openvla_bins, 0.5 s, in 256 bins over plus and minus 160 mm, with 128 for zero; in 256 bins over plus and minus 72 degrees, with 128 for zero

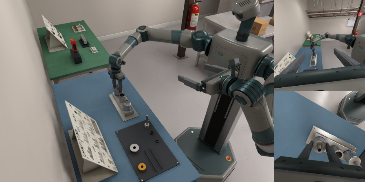R -145 -13 1532, 1 76 65, 70 46 -55, 55. L 241 -78 853, -43 -32 85, 88 -38 30, 128. Base. Camera 1076, -1 -76 -65

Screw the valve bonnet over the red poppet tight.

128 128 128 129 183 175 89 128 128 128 128 128 128 255 128 128 128
